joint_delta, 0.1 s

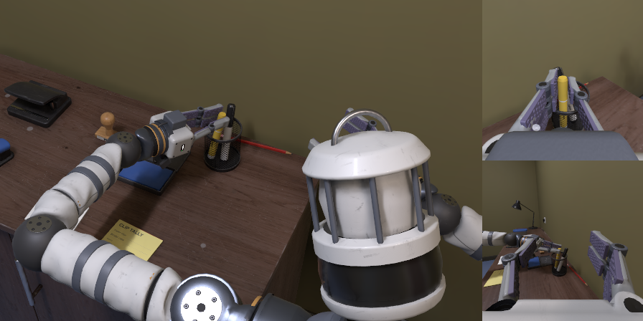R joints 109 23 103 110 13 18 69, 461 168 986, 36 93 9, 93 -36 0, 86. L joints 143 94 57 96 -11 -24 -90, 532 427 854, 87 -45 -19, -47 -88 -7, 16. Torso joints 329. Camera -400 8 1799, 65 25 -72, 40 -91 5

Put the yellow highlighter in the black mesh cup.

L500500500500500500500515
